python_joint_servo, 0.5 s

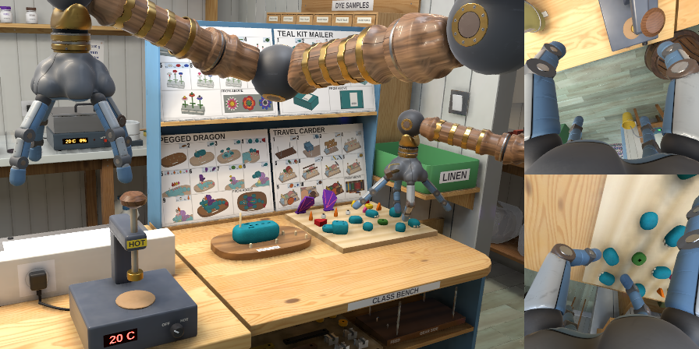R joints 106 48 -94 106 48 -97 54, 448 -607 937, 0 0 -100, 58 -82 0, 58, tips 0 -39 179, 146 0 158, 0 39 179, -146 0 158. L joints -24 76 70 98 -77 -111 21, 676 449 1257, 0 0 -100, 0 -100 0, 195, tips 0 110 179, 110 0 179, 0 -110 179, -110 0 179. Torso joints 522. Base. Camera -66 1056 1490, 51 -82 -26, -84 -54 4
right.servo_j([1.843, 0.830, -1.646, 1.849, 0.837, -1.701, 0.942])
right.gripper.move(0.058)
right.move_thumb(0.000, -0.039, 0.179)
right.move_index(0.146, 0.000, 0.158)
right.move_middle(0.000, 0.039, 0.179)
right.move_ring(-0.146, 0.000, 0.158)
left.servo_j([-0.412, 1.318, 1.224, 1.707, -1.350, -1.939, 0.361])
left.gripper.move(0.195)
left.move_thumb(0.000, 0.110, 0.179)
left.move_index(0.110, 0.000, 0.179)
left.move_middle(0.000, -0.110, 0.179)
left.move_ring(-0.110, 0.000, 0.179)
torso.move(0.522)
base.move(0.000, 0.000, 0.000)

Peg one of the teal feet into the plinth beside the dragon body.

right.servo_j([1.846, 0.821, -1.658, 1.832, 0.822, -1.685, 0.933])
